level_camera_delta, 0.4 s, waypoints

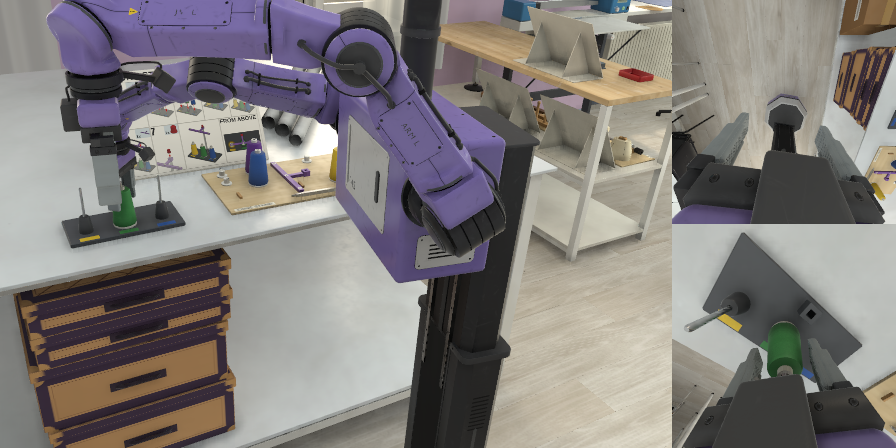R -480 730 1437, 0 100 0, 20 0 98, 66. L -298 402 848, 0 100 0, -31 0 95, 94. Base. Camera 1689, 2 48 88, 100 -4 0

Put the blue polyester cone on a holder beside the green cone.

R507450506500501500500 L500500500 B500500500
